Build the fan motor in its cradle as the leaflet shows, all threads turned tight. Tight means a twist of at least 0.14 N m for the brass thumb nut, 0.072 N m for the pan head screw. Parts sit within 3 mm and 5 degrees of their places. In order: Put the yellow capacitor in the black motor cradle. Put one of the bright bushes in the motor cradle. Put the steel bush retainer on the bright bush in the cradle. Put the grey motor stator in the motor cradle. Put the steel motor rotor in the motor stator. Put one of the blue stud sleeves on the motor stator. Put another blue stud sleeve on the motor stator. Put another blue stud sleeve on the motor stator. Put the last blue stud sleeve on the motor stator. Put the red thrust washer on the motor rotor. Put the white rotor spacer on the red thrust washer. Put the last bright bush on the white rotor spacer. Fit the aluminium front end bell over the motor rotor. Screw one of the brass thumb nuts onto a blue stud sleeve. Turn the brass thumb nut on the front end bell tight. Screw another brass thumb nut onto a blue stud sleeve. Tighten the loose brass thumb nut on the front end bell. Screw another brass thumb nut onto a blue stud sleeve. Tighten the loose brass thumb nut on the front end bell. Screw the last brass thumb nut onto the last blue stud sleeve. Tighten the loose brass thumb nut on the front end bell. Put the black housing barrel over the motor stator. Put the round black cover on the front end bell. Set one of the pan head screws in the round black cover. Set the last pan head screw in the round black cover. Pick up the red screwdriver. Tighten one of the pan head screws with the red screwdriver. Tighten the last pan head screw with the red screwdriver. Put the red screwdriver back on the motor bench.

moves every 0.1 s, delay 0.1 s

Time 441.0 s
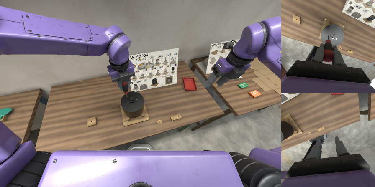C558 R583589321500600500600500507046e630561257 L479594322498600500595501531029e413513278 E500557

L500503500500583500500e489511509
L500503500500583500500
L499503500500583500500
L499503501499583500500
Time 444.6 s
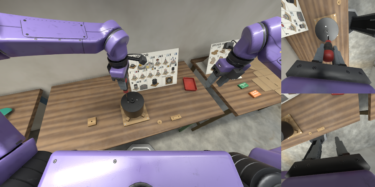C558 R583589321500600500600500507046e630561257 L480592322501600499497499400029e407519282 E500557

L500499500499420501500e508489491
L500499500499420501500
L500498500499420501500
L500498500499421501500
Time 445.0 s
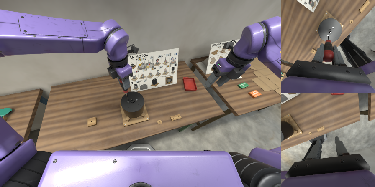C558 R583589321500600500600500507046e630561257 L480591322501600499572498431029e409516280 E500557

L500499500499421501500e511487489
L500499501499421501500
L500499501499421501500
L500498501499421501500
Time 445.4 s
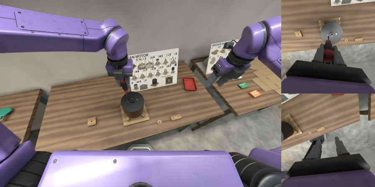C558 R583589321500600500600500507046e630561257 L480591322502600499600499507029e412512277 E500557

L500498500499421501500
L500498500499420501500e518485485
L500499500499420501500e514489489
L500499500499420501500e511492492
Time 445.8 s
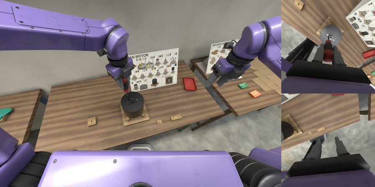C558 R583589321500600500600500507046e630561257 L480590322501600499562500578029e417508273 E500557

L500499500499421501500e505497497
L500498500499421501500
L499499501499421501500
L500498501499423501500
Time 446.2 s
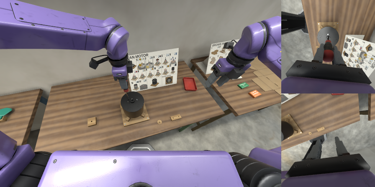C558 R583589321500600500600500507046e630561257 L480590322501600499483501599029e419506271 E500557

L501499500499426501500e532484478
L501498500500444501500e535484476
L500499500500465500500
hold
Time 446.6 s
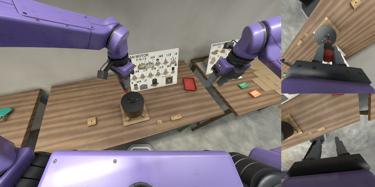C558 R583589321500600500600500507046e630561257 L480590322501600499419501559029e427502266 E500557

hold
L498500500500498500500
L499500500
hold
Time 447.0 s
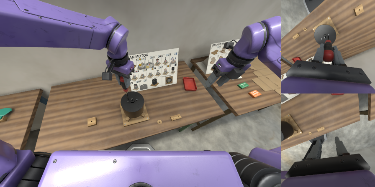C558 R583589321500600500600500507046e630561257 L480590323501600499412501547029e430501264 E500557

hold
hold
L499504498e503499498
L498508496e504498497
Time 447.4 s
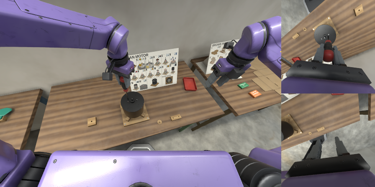C558 R583589321500600500600500507046e630561257 L480590323501600499412501547029e431501264 E500557

L498510496e505498497
L499509497e505499499
L499507498e504500500
L500506499e504500500
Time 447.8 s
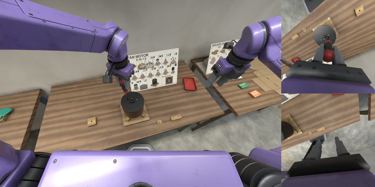C558 R583589321500600500600500507046e630561257 L479592322501600499412501547029e432501263 E500557

L500506500e503500501
L500506500500504500500e502500502
L499504500500523500500e492503507
L499503499500546500500e475510518
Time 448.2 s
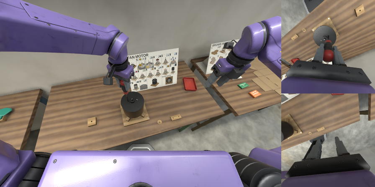C558 R583589321500600500600500507046e630561257 L479594321501600499412501547029e433501263 E500557

L499503500500565500500
L499503500499575500500
L498503501499579499500
L499503500499580499500
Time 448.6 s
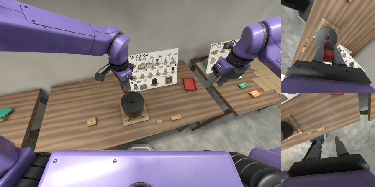C558 R583589321500600500600500507046e629561257 L479594321499600499449500586029e426503268 E500557

L499503500499580499500
L499503500499580500500
L499503500499581500500
L499503500499581500500e485514513
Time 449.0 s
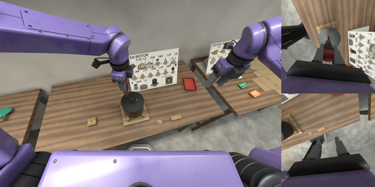C558 R583589321500600500600500507046e630561257 L479594322499600500530501595029e418508274 E500557

L499503500499581500500
L499503500499581500500
L499503500499581500500
L499503500499581500500
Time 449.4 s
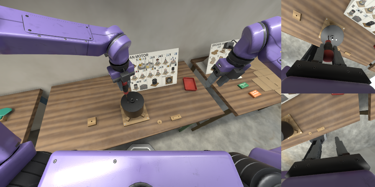C558 R583589321500600500600500507046e630561257 L479594322498600500591501541029e414512278 E500557

L499503500499581500500e489512509
L499503500500581500500
L499503500500581500500
L499504500500581500500
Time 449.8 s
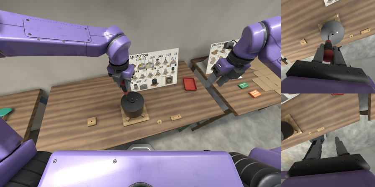C558 R583589321500600500600500507046e630561257 L479594322499600501591501459029e410516280 E500557

L499504500500580500500
L499504500500581500500e493509506
L499504500500581500500
L499504501500581500500
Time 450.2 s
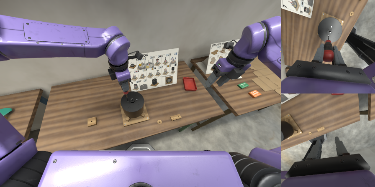C558 R583589322500600500600500507046e630561257 L479594322500600502530502405029e407519282 E500557

L499504501500581501500
L500504501500581501500
L500504501500581500500
L499504501500581500500
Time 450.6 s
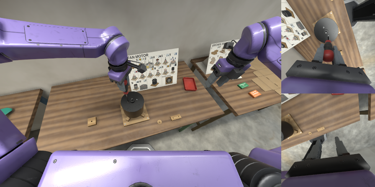C558 R583589322500600500600500507046e630561257 L479594322501600501449502414029e406521284 E500557

L499504500500580500500
L499504500500581500500
L499504500500581500500e499505504
L499504500500577500500
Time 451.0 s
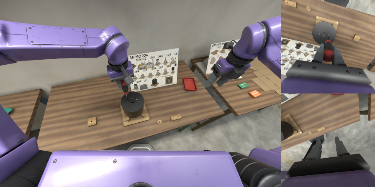C558 R583589322500600500600500507046e630561257 L479594322501600500402501481029e405524286 E500557

L500504501500557500500
L500504500500535500500
hold
hold
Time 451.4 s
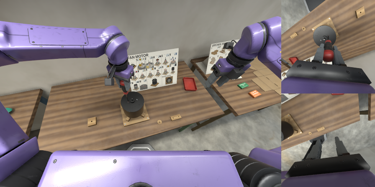C558 R583589322500600500600500507046e630561257 L479594322501600499411501546029e404525286 E500557

hold
hold
L500498501499496500500
L500493501499489499500
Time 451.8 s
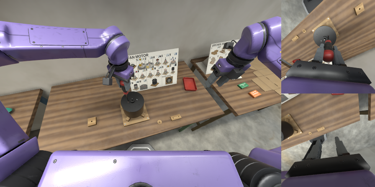C558 R583589322500600500600500507046e630561257 L479594321501600500414501550029e405525286 E500557

L500492501499469500500
L500492500500449500500
L500495499500433501500
L500497500499426501500
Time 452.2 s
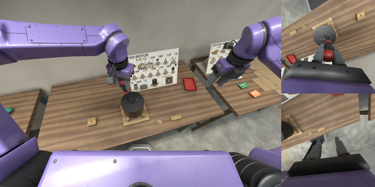C558 R583589321500600500600500507046e630561257 L479593321501600499404501528029e405524285 E500557

L500498500499423500500e503493495
L500499501499422500500
L500499501499421500500
L500499500499421501500
